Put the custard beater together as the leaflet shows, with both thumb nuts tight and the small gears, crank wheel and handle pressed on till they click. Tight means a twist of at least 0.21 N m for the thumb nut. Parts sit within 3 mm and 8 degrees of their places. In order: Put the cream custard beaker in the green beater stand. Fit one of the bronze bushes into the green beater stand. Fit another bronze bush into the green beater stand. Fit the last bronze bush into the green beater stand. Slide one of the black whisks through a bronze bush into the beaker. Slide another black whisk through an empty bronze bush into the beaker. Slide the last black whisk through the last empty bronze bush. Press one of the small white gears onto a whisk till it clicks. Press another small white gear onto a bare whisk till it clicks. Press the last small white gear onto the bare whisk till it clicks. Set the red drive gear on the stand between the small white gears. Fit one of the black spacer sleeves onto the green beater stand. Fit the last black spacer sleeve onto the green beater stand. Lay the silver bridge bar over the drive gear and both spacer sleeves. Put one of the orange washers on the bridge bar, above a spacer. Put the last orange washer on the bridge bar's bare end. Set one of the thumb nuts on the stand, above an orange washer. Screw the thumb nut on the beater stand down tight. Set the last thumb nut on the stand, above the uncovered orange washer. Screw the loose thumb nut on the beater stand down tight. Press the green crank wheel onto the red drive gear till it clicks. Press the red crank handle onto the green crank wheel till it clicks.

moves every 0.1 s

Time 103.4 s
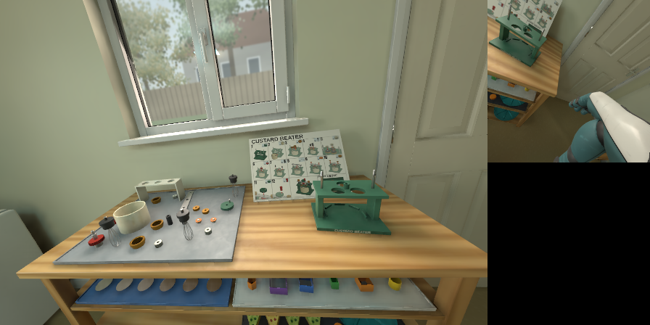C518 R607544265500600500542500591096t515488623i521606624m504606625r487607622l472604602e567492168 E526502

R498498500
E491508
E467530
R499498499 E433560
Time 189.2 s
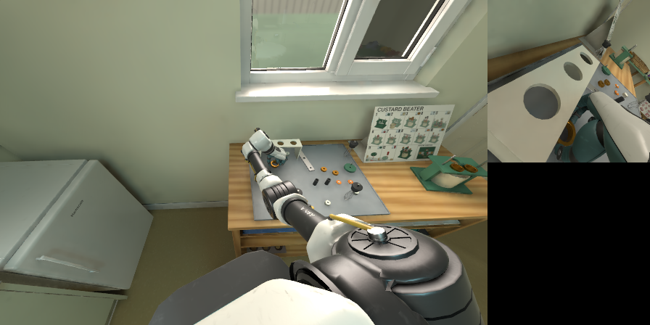C549 R537665397500600500597500523042t515516624i524573626m506573626r490540565l479539559e523610311 E475548

Rt500507499i499498499m500498499
Rt501514498i499497499m500497498r500500498l500500497
Rt501516497i499494499m500494498r500500497l501500497
Rt501514498i499493499
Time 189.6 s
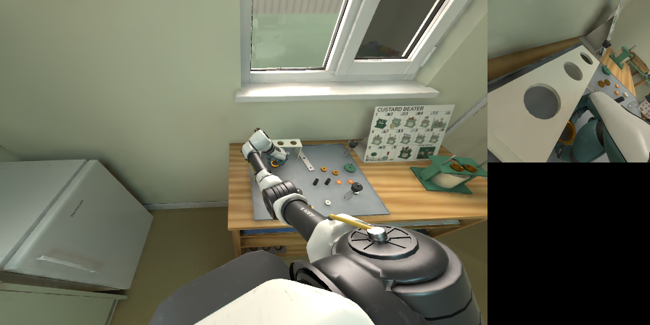C549 R537665397500600500597500523040t515519624i524574625m506574625r491540563l479539557e523610311 E475548

Rt501514498i499491499m500492498r500500497l501501498
Rr500500497l500500498
Ri499492499l500500498
Rr500500497l500500498
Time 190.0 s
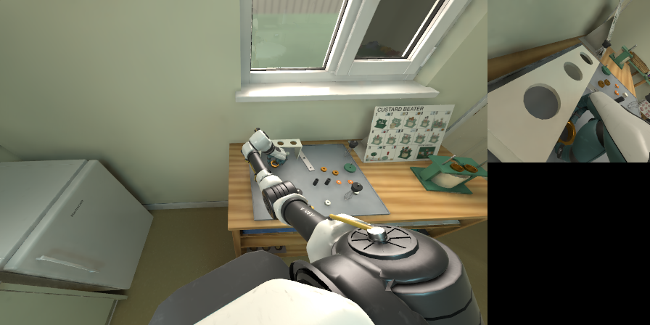C549 R537665397500600500597500523039t515518624i524573625m506573625r491540560l479540554e523610311 E475548

R500493499
R500484499r499501497l500501498
R500471499500498500500
R500460498500496500500
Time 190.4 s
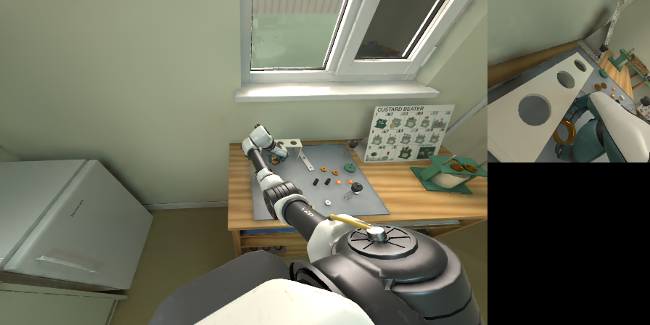C549 R537657397500600500597500524039t515518624i524573625m506573625r490540557l479541552e524611310 E475548

R505451497500494500500r500501499l500501499
R513446496500493500500
R519446503500492500500
R521450516500492500500m500494499r500502499
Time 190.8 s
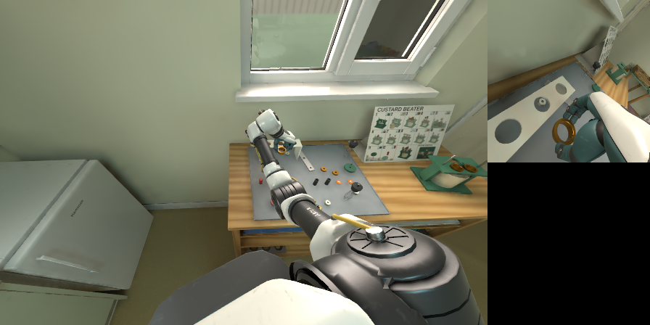C549 R543636398500600500594500534039t515519624i524573625m506573625r490541557l478541551e529611311 E475548

R520456529500492499500
R518461536500493499500
R514468536500493500500
R510475531500494500500
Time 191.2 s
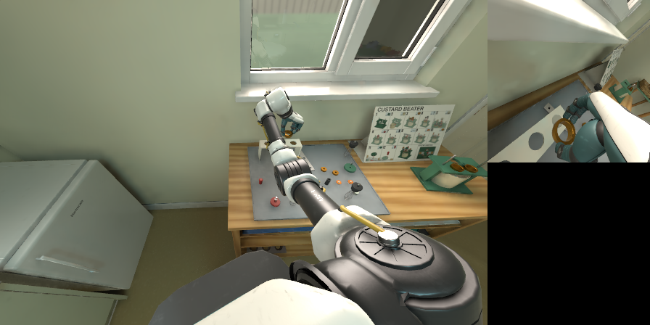C549 R550622413500600500590500544039t515519624i524573625m506573625r490543556l478542551e531597322 E475548

R506483521
R502492508501499500500
R500497500
hold
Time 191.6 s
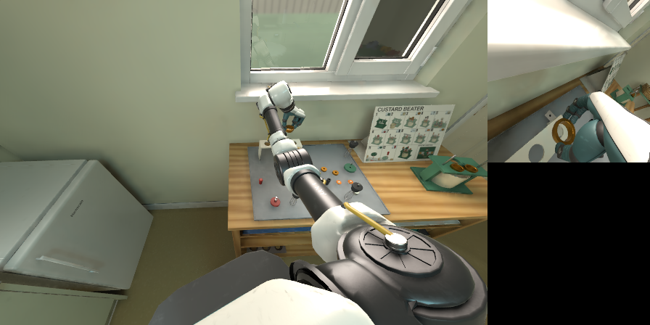C549 R551620417500600500589500546039t515519624i524573625m506573625r490543556l478542551e530590326 E475548

hold
B500498499
B498494497
B496487494
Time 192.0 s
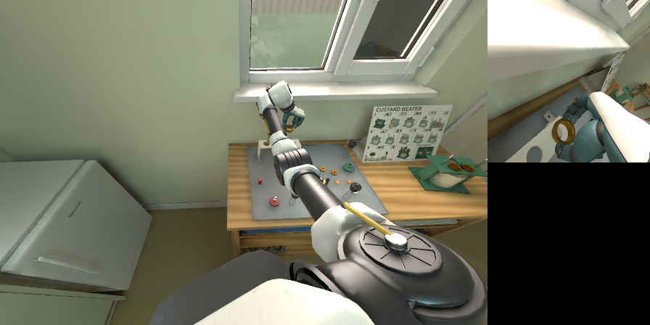C549 R552620417500600500589500546039t515519624i524573625m506573625r490543556l478542551e531590326 E475548

B494480490
B492473487
B491469485
B489464483
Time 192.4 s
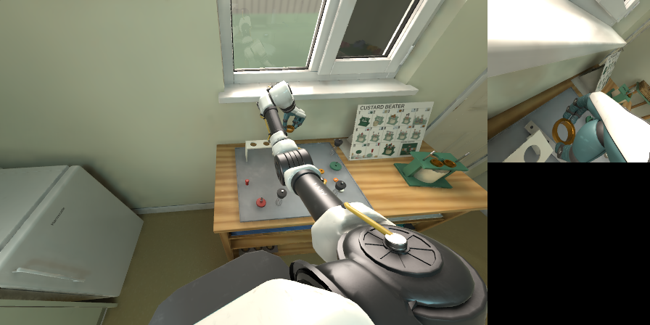C549 R552620417500600500589500546039t515519624i524573625m506573625r490543556l478542551e528590326 E475548

B488460480
Rt500514497m500493498 B487458479
B487458479
B487457479
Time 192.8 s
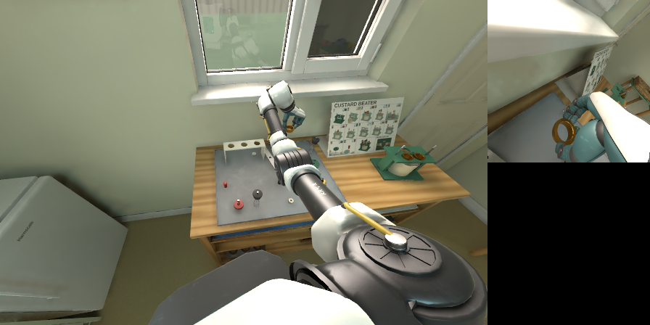C549 R551620417500600500589500546039t515519624i524573625m506573625r490543556l478541551e527590326 E475548

B487458479
B488461480
B489464482
B491468484
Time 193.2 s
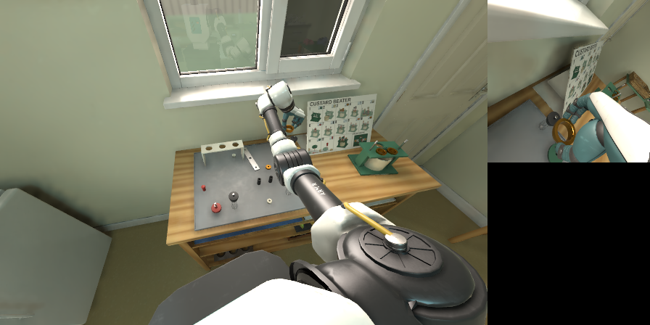C549 R551620417500600500589500546039t515519624i524573625m506573625r490543556l478542551e527590326 E475548

B492473487
B494480490
B496487494
B498493497
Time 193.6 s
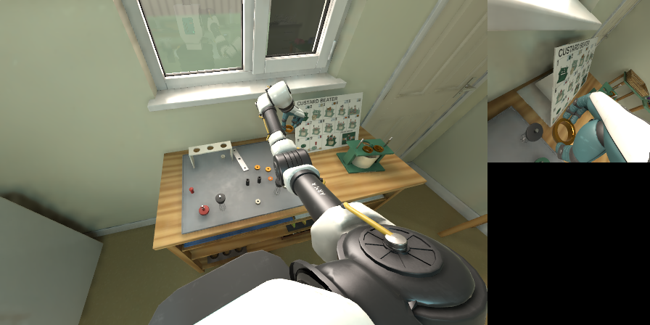C549 R550620417500600500589500546039t515519624i524573625m506573625r490543556l478542551e528590326 E475548

B499496498
B500492496
B499485493
B497477489
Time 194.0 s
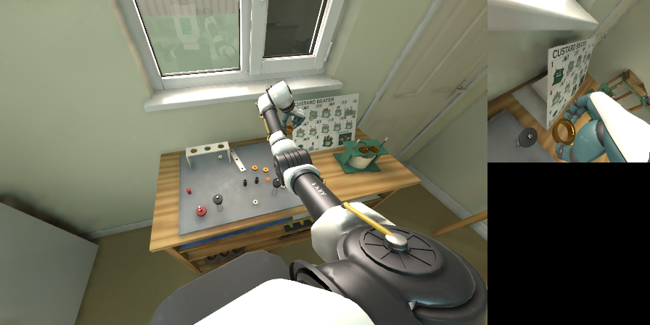C549 R552619417501600500589499546039t515519624i524573625m506573625r490543556l478541551e531590326 E475548

B496470486
B495464483
B494461481
B494457479
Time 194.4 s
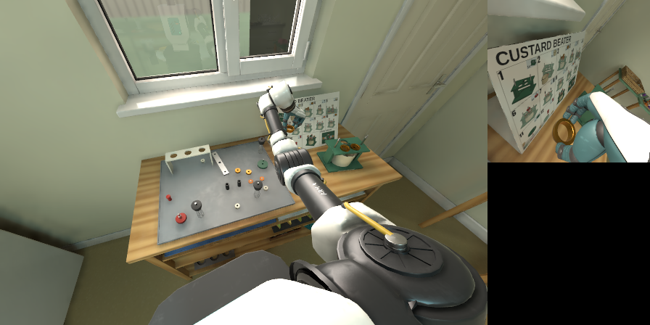C549 R552620417500600500589500546039t515519624i524573625m506573625r490543556l478541551e528590326 E475548

B494455478
B493453478
B493454478
B494456479
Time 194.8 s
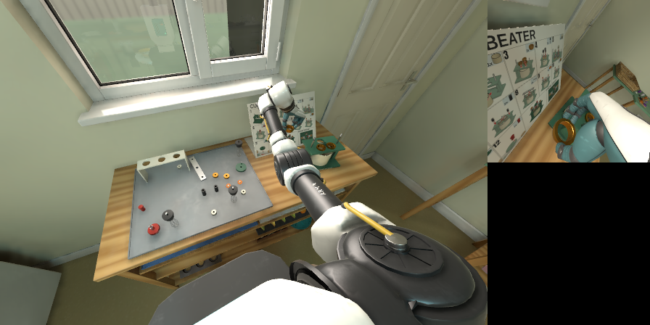C549 R551620417500600500589500546039t515519624i524573625m506573625r490543556l478542551e527590325 E475548

B495460481
B495463482
B495468484
B496475488
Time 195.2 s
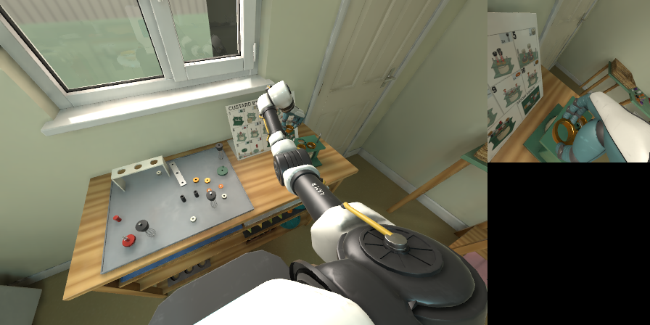C549 R550620417500600500589500546039t515519624i524573625m506573625r490543556l478542551e527590325 E475548

B498482492
B499489495
hold
hold
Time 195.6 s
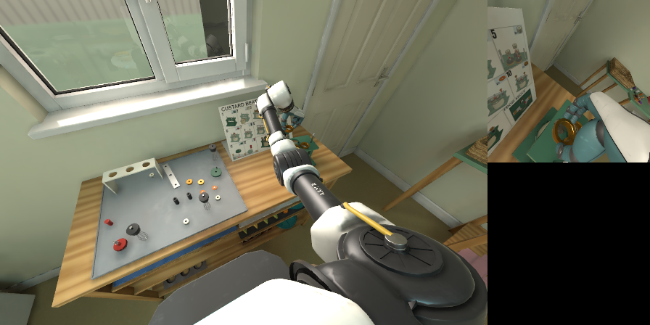C549 R550620417500600500589500546039t515519624i524573625m506573625r490543556l478541551e529590326 E475548

hold
hold
hold
hold
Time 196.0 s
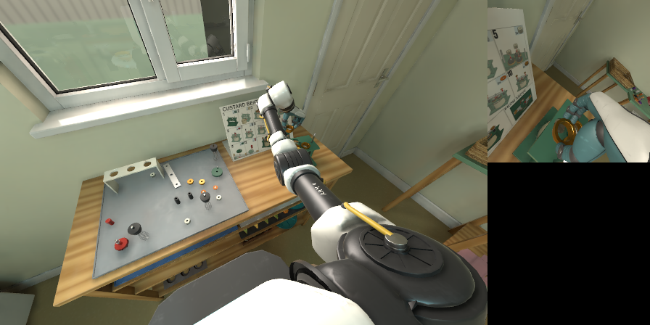C549 R551620417500600500589500546039t515519624i524573625m506573625r490543556l478541551e530590326 E475548

hold
hold
hold
R507503498500497500500
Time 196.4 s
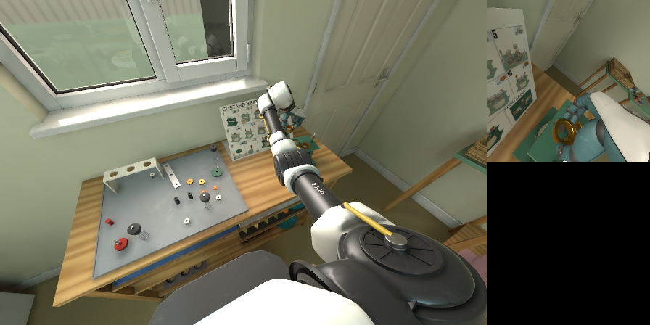C549 R551620417500600500589500546039t515519624i524573625m506573625r490543556l478541551e530590326 E475548

R516510498500493500500
R525516498500489500500
R527518498500487500500t502514498
R523519498500488500500
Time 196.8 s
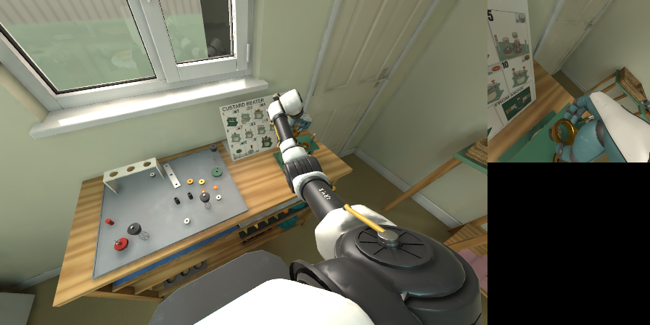C549 R561627417500600500581500559039t515519624i524573625m506573625r490543556l478541551e538595323 E475548

R516518498500490500500
R508515498500493500500
R502512498
R499507498501499500500
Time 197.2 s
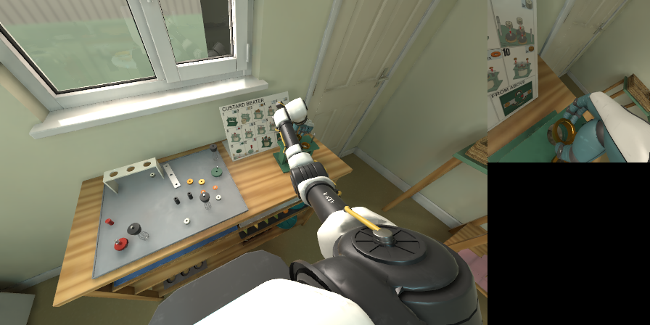C549 R564634417500600499575500566039t515519624i524573625m506573625r490543556l478541551e543599320 E475548

hold
hold
R500497498500500500500
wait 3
R499499499
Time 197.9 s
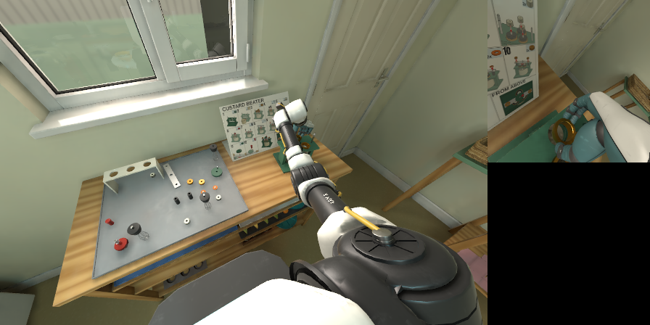C549 R564635417500600500575500566039t515519624i524573625m506573625r490543556l478541551e543599320 E475548

R499501499501500499500
R499503498
R499503498502500500500
R500503498
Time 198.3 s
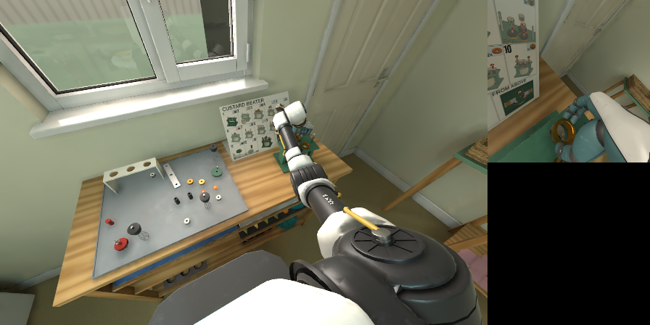C549 R564637417501600501575499566039t515519624i524573625m506573625r490543556l478541551e543600319 E475548

R500503498
R500504498t500514497
R499503499
R499503499
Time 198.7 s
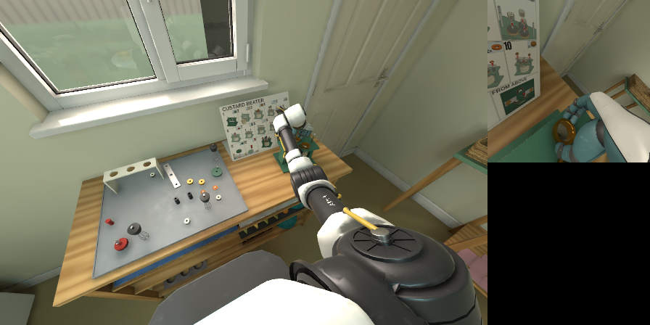C549 R564639417500600502575499566039t515519624i524573625m506573625r490543556l478541551e543601319 E475548

R499501498
R500500498
hold
hold
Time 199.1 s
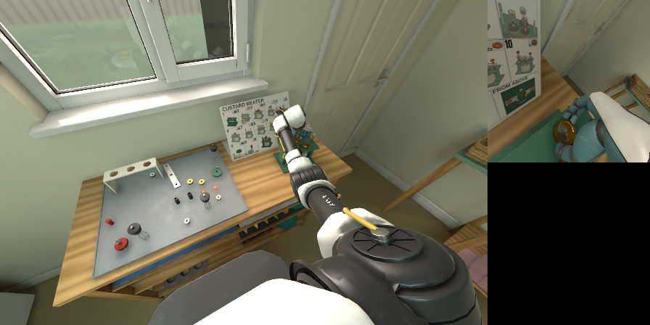C549 R564640417500600502575499566039t515519624i524573625m506573625r490543556l478541551e543601319 E475548

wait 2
R499498498500500499500t500507499i500496499m500497499
Rt500501500i500500501m500499500
Rt500498500i500502500m500502500
Rt500496500i500504500m500504500
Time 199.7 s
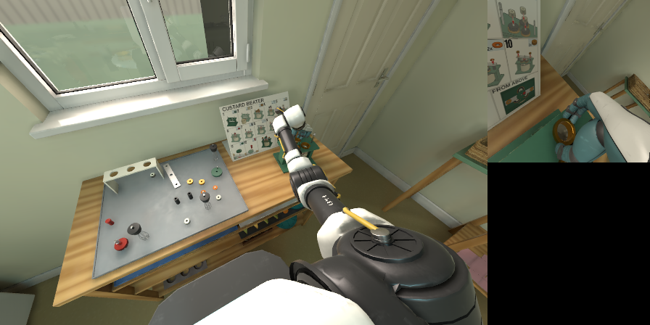C549 R564640417501600502575498566042t515518624i524575626m506574626r490543556l478541551e543601319 E475548

Rt500494500i500506499m500506500r500499502l500499501
Rr500497503l500499504
Rt500495500i500502500r500498506l500499503
Rr500499504l501498503
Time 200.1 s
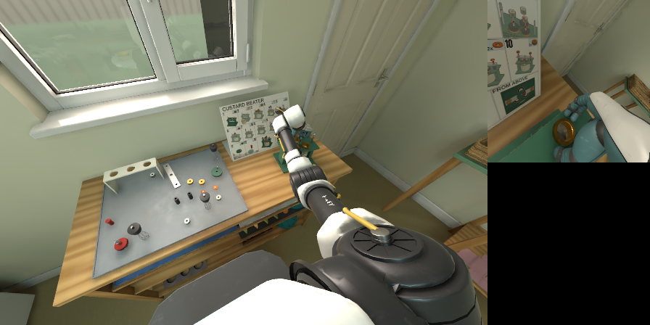C549 R564640417501600502575498566052t515513624i524580625m506580626r490540559l478540554e543601319 E475548

Rl501499504
Rr500500502l501499504
Rt501500501r500500502
Rr500500502l500500502
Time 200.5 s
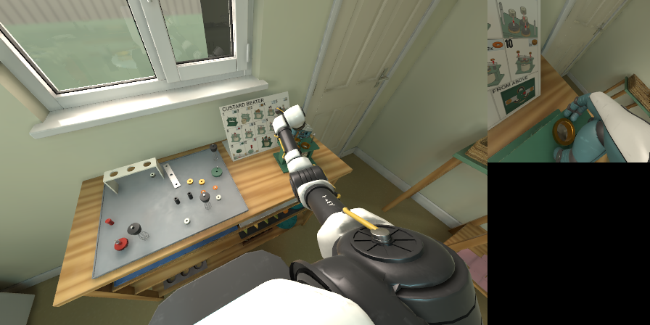C549 R564640417501600502575498566053t515511624i524580626m506580626r490540563l479539559e543601319 E475548

Rr500500502
R500497499r500500502
R500489498t500501500r500500502
R498479498
R492468497500495500500t500502500
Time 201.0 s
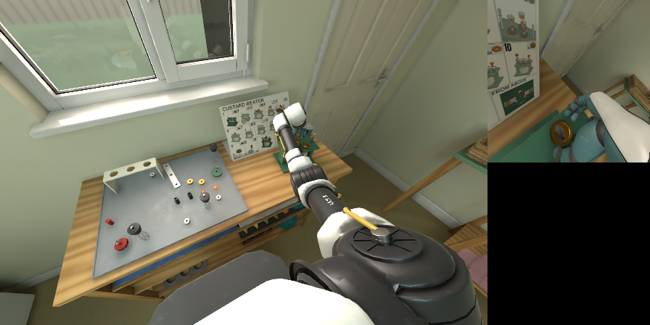C549 R564636417501600502575498566053t515512625i524580626m506580626r490540566l479539560e543601319 E475548

R482463497500489500500
R466471495499484500500
R451482494499482500500
R443491494500482500500
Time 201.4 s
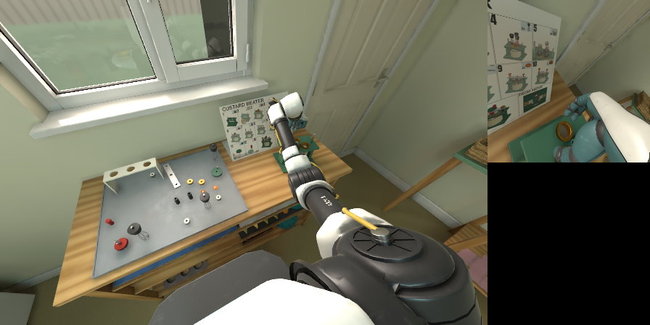C549 R551625416501600501561499580051t515513625i524580626m506580626r490540566l479539560e540602318 E475548

R442493494500482500500
R443494494500482500500
R444494494500482500500
R444494493500482500500
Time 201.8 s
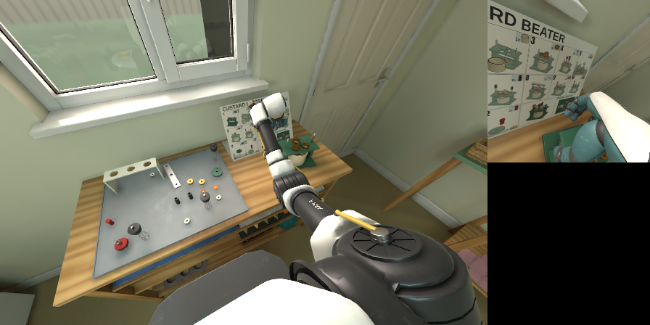C549 R528623414501600501538498593051t515513625i524580626m506580626r490540566l479539560e529605316 E475548

R444494493500482500500
R442493494500482500500
R442494494499482500500
R443495493499482500500
